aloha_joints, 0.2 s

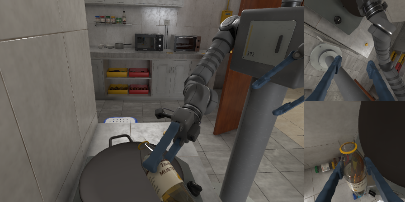R joints 43 -9 -55 75 11 -58 -40, 677 222 259, 79 44 -42, -33 -27 -91, 52. L joints 31 76 -13 137 -100 96 32, 355 229 402, 12 -55 -83, 7 -83 56, 70. Camera 810 494 569, -37 -83 -41, -92 39 3
[0.545, 1.325, -0.229, 2.393, -1.749, 1.674, 0.563, 0.56, 0.748, -0.153, -0.961, 1.305, 0.188, -1.015, -0.705, 0.42]

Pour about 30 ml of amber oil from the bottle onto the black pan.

[0.545, 1.325, -0.228, 2.394, -1.749, 1.673, 0.563, 0.56, 0.727, -0.177, -0.922, 1.288, 0.172, -1.000, -0.646, 0.38]
